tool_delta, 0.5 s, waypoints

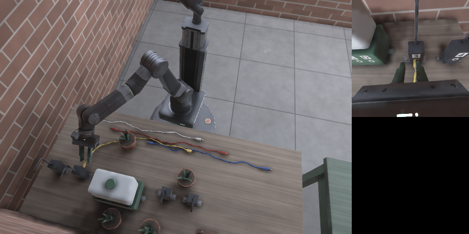R -426 1040 345, -12 68 -73, -99 0 17, 25. Base. Camera 1981, 0 88 48, 100 0 0

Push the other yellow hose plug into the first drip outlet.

R528363433537496468500 B500500500
